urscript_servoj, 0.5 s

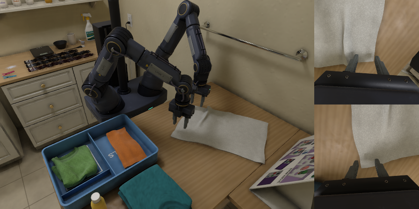R joints -38 47 -7 86 -14 59 -70, 455 42 62, -1 0 -100, 93 37 -1, 46. L joints 12 17 13 119 -31 50 -47, 378 239 54, 0 -1 -100, -94 -35 0, 46. Torso joints 450. Base. Camera 966 -480 733, -64 48 -61, 60 80 0
servoj([-0.6691, 0.8266, -0.1193, 1.5045, -0.2359, 1.0262, -1.2246]) # right
rq_move(149) # right
servoj([0.2032, 0.2912, 0.2270, 2.0687, -0.5466, 0.8731, -0.8199]) # left
rq_move(148) # left
set_torso([0.450])
set_base([0.000, 0.000, 0.0000])

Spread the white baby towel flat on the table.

servoj([-0.6075, 0.8734, -0.1247, 1.5432, -0.2571, 0.9283, -1.2725]) # right
rq_move(148) # right
servoj([0.2115, 0.3587, 0.1897, 2.1065, -0.6132, 0.7686, -0.7764]) # left
set_base([0.000, 0.000, -0.0002])
